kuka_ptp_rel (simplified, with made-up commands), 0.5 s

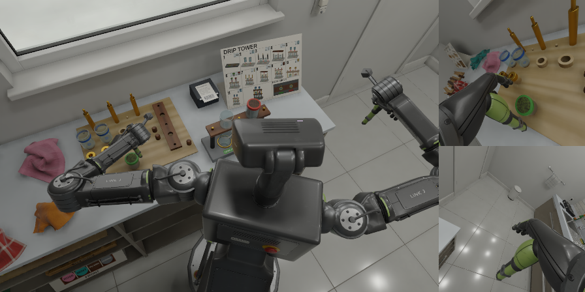R joints 112 61 -96 106 -113 104 -88, 489 -372 1135, -1 0 -100, 58 -82 -1, 96, tips 15 -12 123, 21 106 124, 4 106 125, -13 107 122, -28 104 102. L joints 94 112 -114 129 40 -87 109, 233 547 923, -2 0 -100, -10 -100 1, 94, tips 15 8 124, 24 -102 126, 7 -102 126, -10 -40 66, -21 -39 59. Torso joints 456. Base. Camera -262 68 1941, 51 10 -85, 23 -97 3

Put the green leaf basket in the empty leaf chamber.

L: PTP_REL {A1 -3.07, A2 -4.16, A3 -8.59, A4 -3.63, A5 -5.97, A6 7.03, A7 9.24}
L: GRIP(79.2)
L: SET_thumb({thumb_x 0.0, thumb_y -7.2, thumb_z 0.2})
L: SET_index({index_x -0.1, index_y 8.3, index_z 0.1})
L: SET_middle({middle_x 0.0, middle_y 7.3, middle_z 0.1})
